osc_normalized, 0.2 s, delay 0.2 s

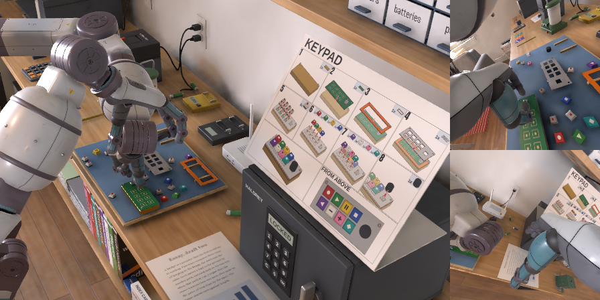R 498 -546 340, 0 0 -100, 100 0 0, 119, tips 21 -14 152, 30 130 154, 6 130 155. L 511 -311 56, 8 3 -100, 30 -95 0, 10, tips 24 -35 133, 26 -77 136, 8 -54 86. Camera 243 -1536 1018, 34 75 -57, 92 -40 1

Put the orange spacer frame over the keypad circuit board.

[0.000, 0.000, 0.000, 0.000, 0.000, 0.000, -1.00, 0.000, 0.000, 0.000, 0.000, 0.000, 0.000, 0.000, 0.000, 0.000, 0.075, 0.002, 0.046, -0.006, 0.012, 0.445, 0.43, -0.017, 0.051, 0.064, -0.010, -0.042, 0.017, 0.000, -0.005, 0.008]
